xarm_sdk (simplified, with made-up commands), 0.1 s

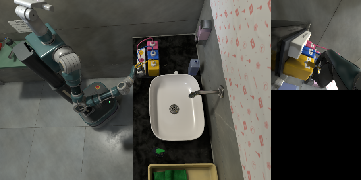R 446 -350 124, 91 -35 -20, 38 91 15, 0, tips 18 37 105, 20 53 107, 6 43 68, -10 40 61, -21 40 55. Base. Camera 63 -892 1348, 17 35 -92, 77 -63 -10
arm.set_servo_cartesian([445.9, -349.7, 124.4, 143.9, 75.7, 122.1])
arm.set_gripper_position(0)
arm.move_thumb(18.0, 36.9, 105.0)
arm.move_index(19.5, 53.2, 106.9)
arm.move_middle(6.4, 43.3, 68.3)
arm.move_ring(-9.8, 40.2, 61.2)
arm.move_little(-20.9, 40.0, 55.3)
base.move(0.0, 0.0, 0.0)

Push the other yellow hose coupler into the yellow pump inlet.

arm.set_servo_cartesian([446.0, -349.9, 124.3, 143.9, 75.7, 122.1])
arm.set_gripper_position(2)
arm.move_thumb(19.4, 51.1, 97.1)
arm.move_index(21.7, 39.6, 98.0)
arm.move_middle(6.4, 43.3, 65.3)
arm.move_ring(-9.8, 40.2, 59.0)
arm.move_little(-20.9, 40.0, 53.3)
base.move(0.0, -0.1, 0.0)
